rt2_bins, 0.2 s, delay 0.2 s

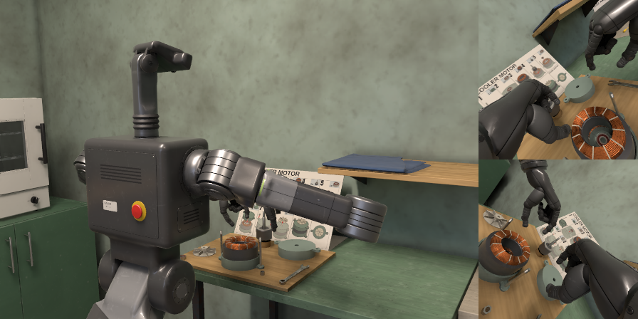R 416 -115 173, 40 13 -91, 64 67 38, 28, tips 15 17 124, 15 76 125, 7 43 74, -10 41 66, -21 39 60. L 443 30 157, 22 -29 -93, -82 46 -33, 28, tips 15 -17 124, 15 -76 126, 6 -44 74, -10 -40 66, -21 -40 59. Base. Camera -832 -853 595, 82 56 -15, 56 -83 -2

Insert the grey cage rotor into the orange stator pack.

0 136 115 129 124 126 125 182 128 128 128 128 128 128 128 128 128 128 128 128 128 128 128 132 128 128 126 131 131 180 128 128 128 128 128 128 128 128 128 128 128 128 128 128 128 128 128 128
